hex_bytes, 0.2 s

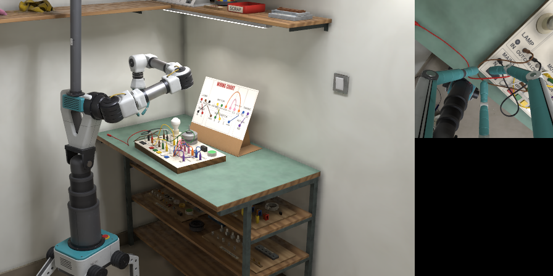R -380 926 2972, 0 100 0, 76 0 -65, 23, tips 0 -18 200, 15 9 199, -15 9 200. Base. Camera 1935, 0 34 94, 100 0 0

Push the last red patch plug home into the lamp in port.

8265357F5800802448DE3800800800800800800800800800800800800
